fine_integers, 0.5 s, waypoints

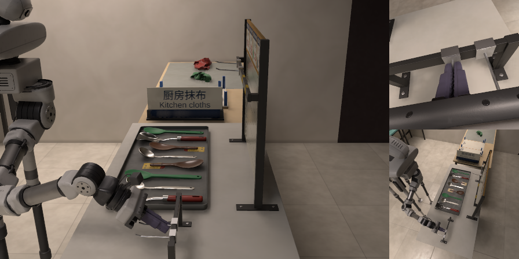R 719 -444 86, 81 -1 -59, -1 -100 1, 3. Base. Camera 841 -1394 686, -4 94 -34, 100 4 -1
71939,-44391,8599,27912,-26,14231,345,0,0,0

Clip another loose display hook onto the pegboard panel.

72220,-43592,14119,27920,-36,14221,28,1,7,0
